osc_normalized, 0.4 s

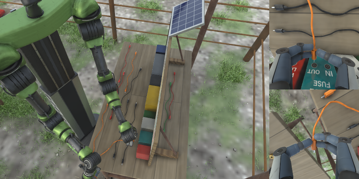R 472 -280 927, -1 10 -99, -10 99 10, 5, tips 0 -13 127, 12 8 130, -12 11 131. L 503 52 907, 4 -9 -100, -41 91 -10, 6, tips 0 12 127, 12 -10 130, -12 -11 131. Base. Camera 808 -290 2248, -35 43 -83, 77 63 0

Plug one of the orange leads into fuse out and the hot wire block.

[0.018, -0.007, 0.000, -0.010, 0.008, -0.020, 1.00, 0.000, 0.000, 0.000, 0.000, 0.000, 0.000, 0.000, 0.000, 0.000, 0.008, 0.001, -0.015, 0.000, 0.000, 0.000, 1.00, 0.000, 0.000, 0.000, 0.000, 0.000, 0.000, 0.000, 0.000, 0.000, 0.000, 0.000, 0.000]
